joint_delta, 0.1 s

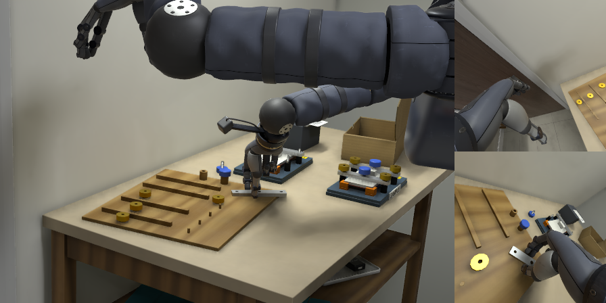R joints 33 57 -61 107 20 -92 113, 464 -378 24, 1 -2 -100, 45 -89 3, 23, tips 15 27 125, 24 65 125, 6 65 126, -10 40 66, -21 39 59. L joints 86 13 -67 86 49 -97 62, 611 -3 358, 0 0 -100, -100 0 0, 96, tips 15 12 123, 21 -106 124, 4 -106 125, -13 -107 122, -28 -104 102. Torso joints 751. Base. Camera 72 1142 578, 28 -92 -29, -95 -30 6

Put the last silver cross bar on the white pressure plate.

R500499499498499501500480t500507499i500495500m500494499r500500500l500500500 L500499500498500500500500 B500500500
